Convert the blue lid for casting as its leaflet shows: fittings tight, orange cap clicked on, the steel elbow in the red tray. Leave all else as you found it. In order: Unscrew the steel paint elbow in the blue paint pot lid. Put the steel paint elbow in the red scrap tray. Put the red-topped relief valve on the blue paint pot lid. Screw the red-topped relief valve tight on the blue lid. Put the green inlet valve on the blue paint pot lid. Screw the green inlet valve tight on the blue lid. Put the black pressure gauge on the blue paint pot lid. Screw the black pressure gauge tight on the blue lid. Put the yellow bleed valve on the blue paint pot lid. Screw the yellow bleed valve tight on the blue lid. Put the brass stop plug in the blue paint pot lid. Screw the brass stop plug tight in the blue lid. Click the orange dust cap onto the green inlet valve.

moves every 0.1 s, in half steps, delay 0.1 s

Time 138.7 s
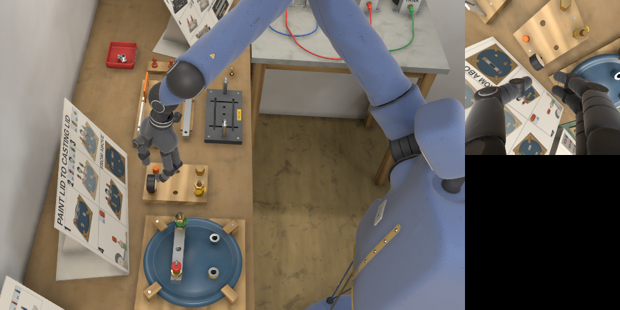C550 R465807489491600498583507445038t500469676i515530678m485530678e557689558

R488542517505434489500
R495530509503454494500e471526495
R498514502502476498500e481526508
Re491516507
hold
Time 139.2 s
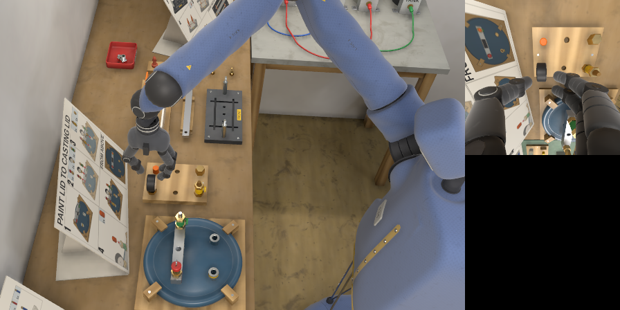C550 R462817494501600500600499494038t500469676i515530678m485530678e550693553

hold
hold
hold
R502510498500496502500e491516507
R502522500500494502500e484532518
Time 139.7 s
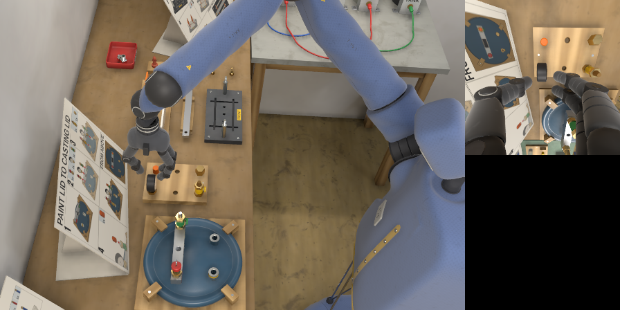C550 R462817494501600500600499494038t500469676i515530678m485530678e550693553

R502538502500494500500e476546523
R500546500500492500500e476544517
R502542498
R502526498
R502510498
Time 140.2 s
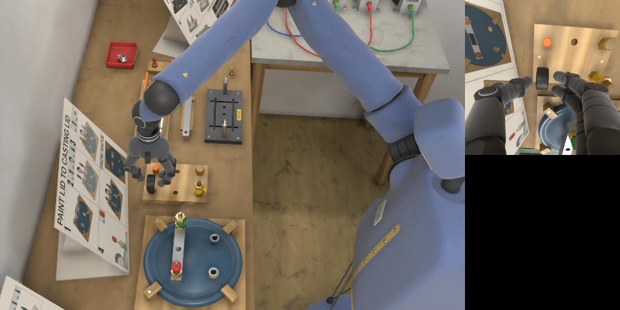C550 R462827494500600500600500500038t500469676i515530678m485530678e545702557

hold
hold
R502498498
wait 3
Rt500504500i500495500m500495500
hold
Rt500504500i500495500m500495500
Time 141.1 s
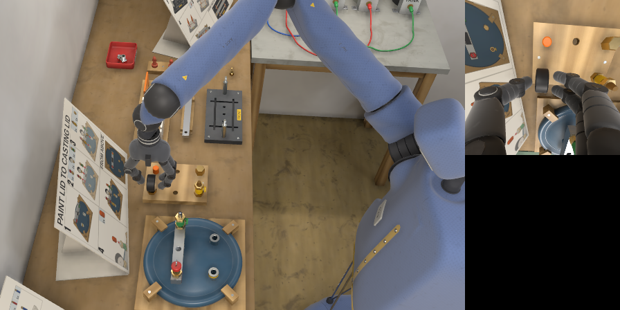C550 R462829494500600500600500500037t500469676i515529678m485529678e545703558

Rt500504500i500495500m500495500
Rt500504500i500495500m500495500
Rt500504500i500495500m500495500
Rt500504500i500495500m500495500
Rt500499500i500495500m500495500
